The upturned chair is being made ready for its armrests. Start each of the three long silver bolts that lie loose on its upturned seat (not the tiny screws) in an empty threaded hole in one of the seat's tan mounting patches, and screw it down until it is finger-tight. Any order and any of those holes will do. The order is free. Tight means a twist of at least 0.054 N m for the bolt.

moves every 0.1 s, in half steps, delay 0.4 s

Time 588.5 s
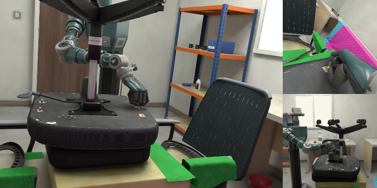C512 R505582563507600495583491445000t514535606i522552608m507545575r490541566l478540559e409536619

Rt502497500i499504500
Rt502496500i499506500
Rt500497500i500504500
Rt497499500i504502500
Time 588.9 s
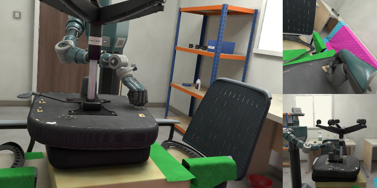C512 R505582563507600495583492444000t517535606i519552607m507545575r490541566l478540559e409536619

Rt493501500i507499500
Rt492502500i508497500
Rt494502500i504497500
Rt499503500i500495499
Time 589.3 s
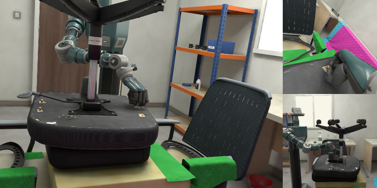C512 R505582563507600495583491445006t518531606i519557608m507545575r490541566l478540559e409536619

Rt503505500i497494499
Rt504506499i496493498
Rt504504499i497496499
hold
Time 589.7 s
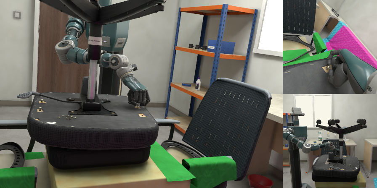C512 R505582563507600495583491445002t509533606i527555608m507545575r490541566l478540559e409536619

Rt504502499i497497498
hold
Rt504502499i497497498
Rt504502499i497497498
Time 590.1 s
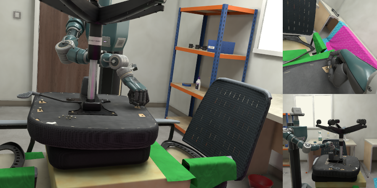C512 R506582563507600495583491445000t512536606i524551608m507545575r490541566l478540559e409536619

Rt505502499
hold
Rt504502499i500498499
Rt503497500i500503500
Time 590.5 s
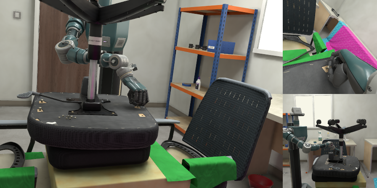C512 R505582563507600495583492445000t514536606i521552608m507545575r490541566l478540559e409536619

Rt502496500i499506500
hold
Rt498498500i502503500
Rt495500500i506500500
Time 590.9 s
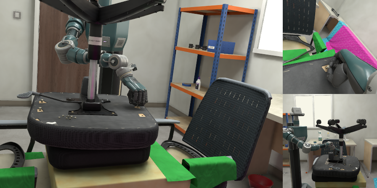C512 R505582562507600495583492444000t517535606i519552608m507545575r490541566l478540559e409536619

Rt492501500i508498500
R499500502t493502500i505497500
Rt497503500i502496500
Rt501505499i498495499
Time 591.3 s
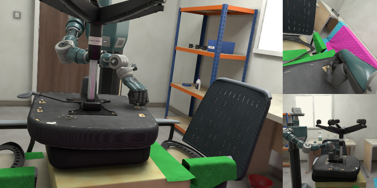C512 R505582563507600495583491445006t517531606i520557608m507545575r490541566l478540559e409536619

Rt504506498i496494498
Rt504504499
hold
Rt503502500
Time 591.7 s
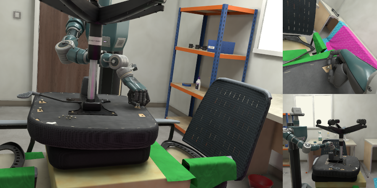C512 R505582563507600495583491445001t510533606i526554608m507545575r490541566l478540559e409536619

Rt504501499i498497498
Rt504501499i497497498
Rt505501499
Ri498497499
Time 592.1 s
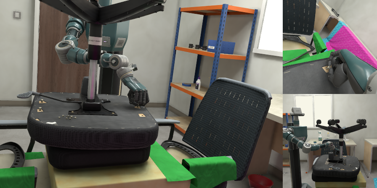C512 R505582563507600495583491445000t512536606i524552607m507545575r490541566l478540559e409536619

Rt504502499i498497499
Rt504502499
Rt503498500i499501500
Rt502497500i499504500
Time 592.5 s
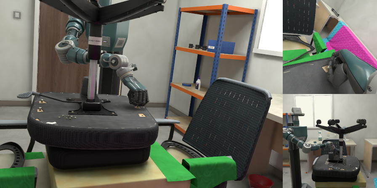C512 R505582563507600495583492444000t515535606i521552608m507545575r490541566l478540559e409536619

Rt502496500i499506500
Rt500497500i501504500
R501498503t496499500i504502500
Rt492501500i507499500
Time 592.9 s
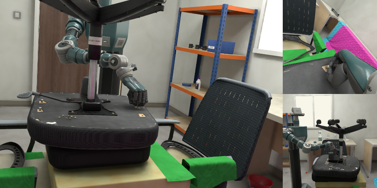C512 R505582563507600495583491444000t517534606i519553608m507545575r490541566l478540559e409536619

Rt492502500i507497500
Rt496503500i504496500
Rt500504500i500495499
Rt503506499i497494498
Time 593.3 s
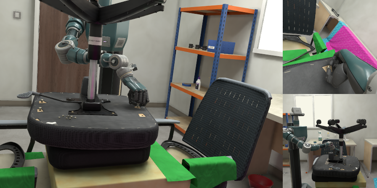C512 R505582563507600495583491445005t514531606i523557608m507545575r490541566l478540559e409536619

Rt504506499i496494498
R499500502t504503499
hold
Ri497497498
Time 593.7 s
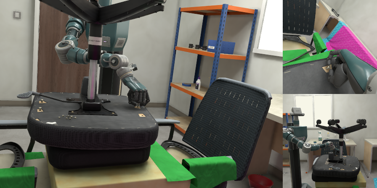C512 R505582563507600495583491445000t511535606i526552608m507545575r490541566l478540559e409536619

Rt504502499
Rt505502499i497497498
Ri498497498
Rt505502499i498497498
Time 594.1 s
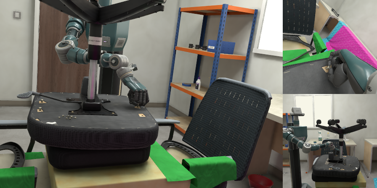C512 R505582563507600495583491445000t513536606i524551608m507545575r490541566l478540559e409536619

hold
hold
R502498505t502497500i499503500
Rt502496500i499506500
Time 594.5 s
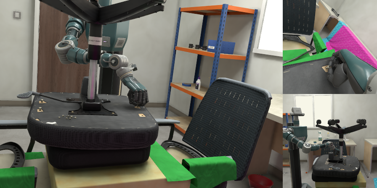C512 R505582563507600495583492444000t515536606i521552608m507545575r490541566l478540559e409536619

Rt501496500i500506500
Rt498498500i503503500
Rt494500500i506500500
Rt492502500i508497500
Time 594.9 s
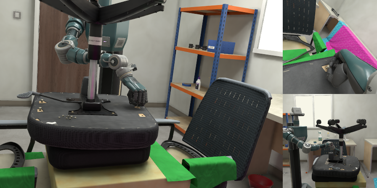C512 R505582563507600495583492445000t517534606i519553608m507545575r490541566l478540559e409536619

Ri505497500
R499498502t498503500i501496500
Rt502505499i497494499
Rt504506499i496493498
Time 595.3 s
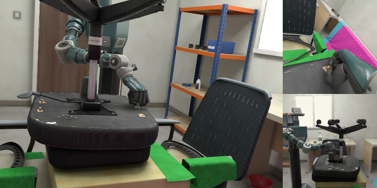C512 R505582563507600495583491445005t514531606i523557608m507545575r490541566l478540559e409536619

Rt504504499
R499500502
Rt503502499i497497498
Rt504501499
